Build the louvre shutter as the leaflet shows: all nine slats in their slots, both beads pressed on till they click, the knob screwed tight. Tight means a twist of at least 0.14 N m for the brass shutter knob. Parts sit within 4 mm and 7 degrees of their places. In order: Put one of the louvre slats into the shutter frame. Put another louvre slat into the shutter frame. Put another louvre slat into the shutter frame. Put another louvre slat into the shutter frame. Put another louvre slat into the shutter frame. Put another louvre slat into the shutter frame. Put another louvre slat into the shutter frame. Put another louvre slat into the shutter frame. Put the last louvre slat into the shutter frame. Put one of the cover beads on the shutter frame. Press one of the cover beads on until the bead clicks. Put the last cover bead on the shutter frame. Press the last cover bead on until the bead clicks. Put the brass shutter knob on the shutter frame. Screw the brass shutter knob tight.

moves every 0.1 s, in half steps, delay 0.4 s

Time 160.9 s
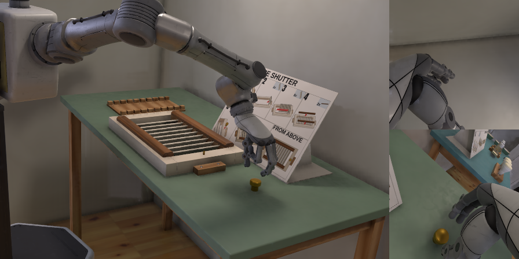C519 R556623543499600500566500425047t513519634i525582635m507583635r489544572e472529527 L402566764581445482473492404104t509510633i525388635m506387635r489387631e292642716

R498514500
R498532498
R498538498
R498532500502500498500
R496524501
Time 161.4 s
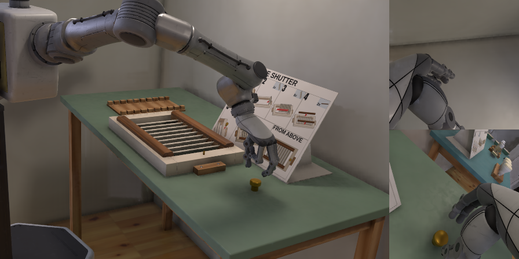C519 R556623543500600500566500425047t513519634i525582635m507583635r489544572e472529527 L402566764581445482473492404104t509510633i525388635m506387635r489387631e292642716

R496520501
R498512498
R498502500
hold
hold
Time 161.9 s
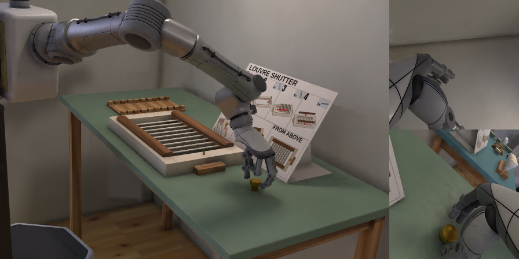C519 R556632543500600500566500425047t513519634i525582635m507583635r489544572e475531529 L402566763581445482473492404104t509510633i525388635m506387635r489387631e292642716

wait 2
Rt501503500i500497500m500497500
Rt501505500i500495500m500496500
Ri500495500m500496500
Rt501504500i500495500m500496500
Rt500503500i500495500m500496500
Rt500503500i500495500m500496500
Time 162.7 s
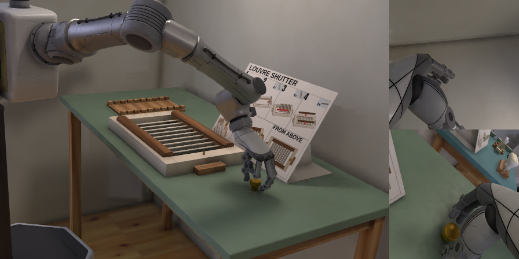C519 R556633543500600500566500425047t513519634i525582635m507582635r489544572e476531530 L402566764581445482473492404104t509510633i525388635m506387635r489387631e292642716

Rt500503500i500495500m500496500
Rt501503500i500495500m500496500
Rt501504500i500495500m500496500
Rt500501500i500495500m500496500
Rt500499500i500500499m500496500
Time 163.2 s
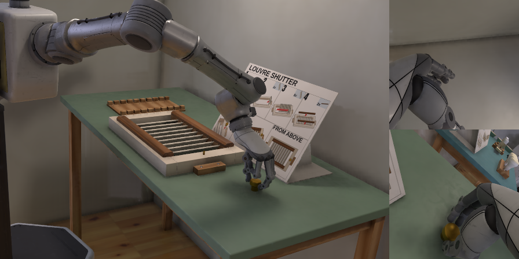C519 R556633543500600500566500425033t514525634i525574635m507576635r489544572e476531530 L402566764581445482473492404104t509510633i525388635m506387635r489387631e292642716

Ri500500499m500496500
Rm500498500
Rt501510498i499495499m500498499r500500499
Rt502516497i499492499m500495498r500500497
Rt501511498i499494499m500497498
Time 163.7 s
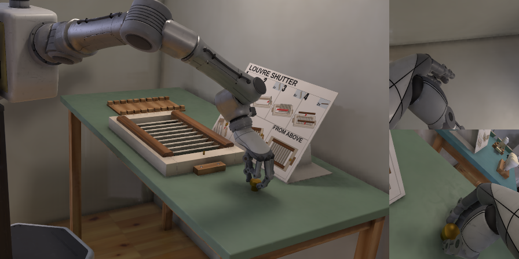C519 R556633543500600500566500425027t515526634i526569636m507570635r489544572e476531530 L402566764581445482473492404104t509510633i525388635m506387635r489387631e292642716

R498486498t501512498i499493499m500495498r500500497
R498468498t501513497i499492498m500494498r500500497
R495442503500494500500t501515496r500500497
R488420511500486500500t501517496i499490497m500492497r500500497
R472414524500476500500t501519495i498489497m499491497r500500497e448486464
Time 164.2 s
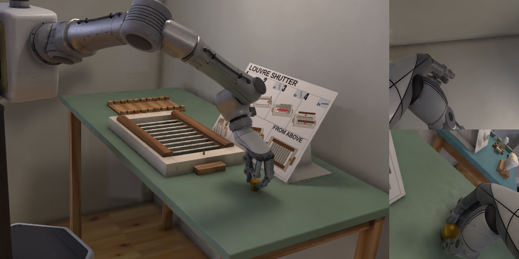C519 R556633543500600500566500425024t515528634i526568635m507569635r489544569e476531530 L402566764581445482473492404104t509510633i525388635m506387635r489387631e292642716

R453420540500468500500t502520494i498488496m499490496r500501497e439488460
R438440558500462500500t502522494i498487496m499490496r500501497
R426462568500462502500t502522494
R420482576500462502500t502522494r500501498
R418494578500462502500t502522494
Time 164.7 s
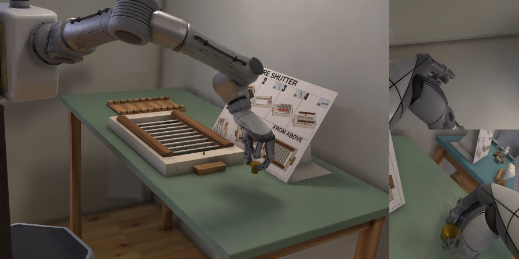C519 R554618545501600500573500431023t515529634i526568636m507569635r489544565e467527524 L402566764581444482473492404104t509510633i525388635m506387635r489387631e292642716

R420502576500462502500t502522494r500501499e470500484
R423506573500464502500t502522494r500501499
R433514563502468502500t502522494
R449524547502474502500t502522493
R467524529502484502500t502522493
